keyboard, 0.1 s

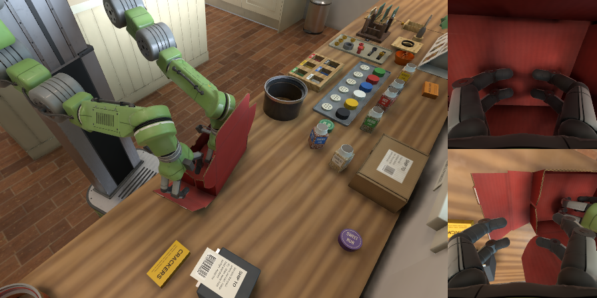R -105 604 386, 15 98 12, 45 -17 88, 73, tips 19 -30 132, 18 59 147, -18 30 130, -18 -29 130. L -12 727 555, 1 100 0, 46 0 89, 28, tips 18 22 131, 18 -22 130, -18 -23 131, -18 22 131. Base. Camera 727, 0 77 64, 100 0 0

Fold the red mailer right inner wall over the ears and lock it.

R> a5 r5 s20 i3 l3 x3 index 0 -2 -1 L> z8 ring 0 1 0
